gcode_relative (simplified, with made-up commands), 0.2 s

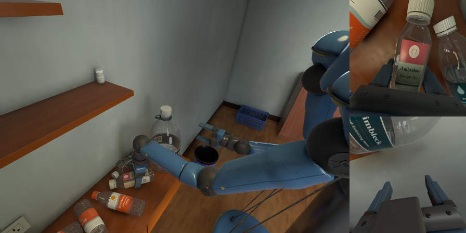R 475 -140 164, 100 1 0, 0 0 100, 78. L 644 204 21, 11 14 -99, 78 -63 0, 62. Camera 245 600 760, 39 -73 -56, -86 -50 6

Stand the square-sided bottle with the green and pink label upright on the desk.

T2 G91 G1 X0.2 Y-0.1 Z1.0 A0.0 B0.0 C0.0 S57.3
